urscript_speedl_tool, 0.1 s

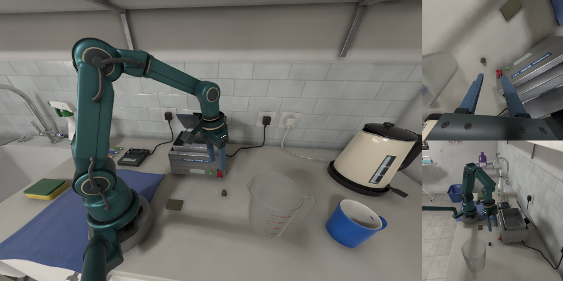R 21 304 358, 12 99 11, -62 -1 78, 42. Camera 429, 0 52 85, 100 0 0

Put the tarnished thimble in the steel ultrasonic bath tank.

speedl(in_tool([0.023, -0.063, 0.116, 0.00, 0.00, 0.00]), a=5)
rq_move(121)
